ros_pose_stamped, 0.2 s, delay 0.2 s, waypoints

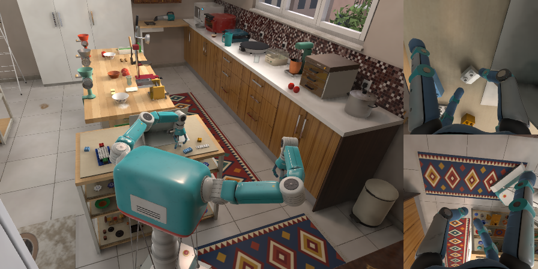R 360 -513 229, 1 0 -100, -7 100 0, 18, tips 0 -16 123, 95 0 110, 0 16 123, -96 0 108. L 624 225 48, 0 1 -100, -12 99 1, 43, tips 0 28 123, 93 0 112, 0 -28 123, -96 0 109. Base. Camera -796 -519 1202, 77 31 -56, 40 -92 4
right_pose: {position: {x: 0.3601, y: -0.5133, z: 0.2291}, orientation: {x: -0.036, y: 0.999, z: 0.001, w: 0.004}}
right_gripper: {position: 0.0184}
right_thumb: {thumb_x: 0.0000, thumb_y: -0.0155, thumb_z: 0.1234}
right_index: {index_x: 0.0948, index_y: 0.0000, index_z: 0.1099}
right_middle: {middle_x: 0.0000, middle_y: 0.0163, middle_z: 0.1233}
right_ring: {ring_x: -0.0960, ring_y: 0.0000, ring_z: 0.1083}
left_pose: {position: {x: 0.6239, y: 0.2249, z: 0.0478}, orientation: {x: 0.062, y: -0.998, z: -0.007, w: 0.001}}
left_gripper: {position: 0.0425}
left_thumb: {thumb_x: 0.0000, thumb_y: 0.0279, thumb_z: 0.1232}
left_index: {index_x: 0.0926, index_y: 0.0000, index_z: 0.1117}
left_middle: {middle_x: 0.0000, middle_y: -0.0280, middle_z: 0.1230}
left_ring: {ring_x: -0.0962, ring_y: 0.0000, ring_z: 0.1086}
base: {forward: 0.0000, left: 0.0000, turn_left: 0.000}

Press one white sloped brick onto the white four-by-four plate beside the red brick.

right_pose: {position: {x: 0.3602, y: -0.5134, z: 0.2290}, orientation: {x: -0.036, y: 0.999, z: 0.000, w: 0.005}}
right_gripper: {position: 0.0198}
right_thumb: {thumb_x: 0.0000, thumb_y: -0.0161, thumb_z: 0.1228}
right_index: {index_x: 0.0971, index_y: 0.0000, index_z: 0.1076}
right_middle: {middle_x: 0.0000, middle_y: 0.0157, middle_z: 0.1227}
right_ring: {ring_x: -0.0958, ring_y: 0.0000, ring_z: 0.1086}
left_pose: {position: {x: 0.6247, y: 0.2238, z: 0.0321}, orientation: {x: 0.067, y: -0.998, z: -0.007, w: 0.001}}
left_gripper: {position: 0.0428}
left_thumb: {thumb_x: 0.0000, thumb_y: 0.0280, thumb_z: 0.1232}
left_index: {index_x: 0.0959, index_y: 0.0000, index_z: 0.1085}
left_middle: {middle_x: 0.0000, middle_y: -0.0285, middle_z: 0.1228}
left_ring: {ring_x: -0.0964, ring_y: 0.0000, ring_z: 0.1080}
base: {forward: -0.0009, left: 0.0000, turn_left: 0.000}
